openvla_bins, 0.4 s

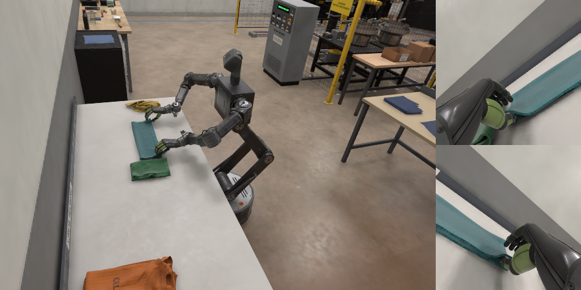R -508 -187 2177, -69 69 22, -65 -44 -62, 22, tips 15 29 124, 21 65 125, 4 66 125, -13 66 122, -28 68 109. L -375 43 1874, -68 70 22, 65 44 62, 22, tips 15 -28 124, 21 -65 126, 4 -65 126, -12 -65 122, -27 -68 109. Base. Camera 2001, 8 -81 -58

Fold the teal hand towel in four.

140 128 134 128 128 128 59 128 128 128 128 128 128 128 128 128 128 128 128 128 128 128 141 128 133 128 128 128 58 128 128 128 128 128 128 128 128 128 128 128 128 128 128 128 128 128 128
